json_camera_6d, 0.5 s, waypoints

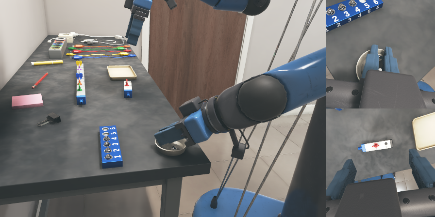R -98 -219 813, -32 88 34, -17 -41 90, 94. L 3 59 569, -71 34 61, 49 -38 78, 11. Camera 1049, 6 -91 -40
{"right": {"position": [-0.098, -0.219, 0.813], "rotation": [-0.932, -0.231, -0.278, -0.166, -0.410, 0.897], "gripper": 0.094}, "left": {"position": [0.003, 0.059, 0.569], "rotation": [-0.496, -0.862, -0.100, 0.494, -0.375, 0.784], "gripper": 0.011}}

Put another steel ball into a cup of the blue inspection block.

{"right": {"position": [-0.098, -0.219, 0.813], "rotation": [-0.932, -0.231, -0.278, -0.166, -0.410, 0.897], "gripper": 0.094}, "left": {"position": [-0.003, 0.043, 0.562], "rotation": [-0.508, -0.858, -0.081, 0.501, -0.370, 0.783], "gripper": 0.009}}
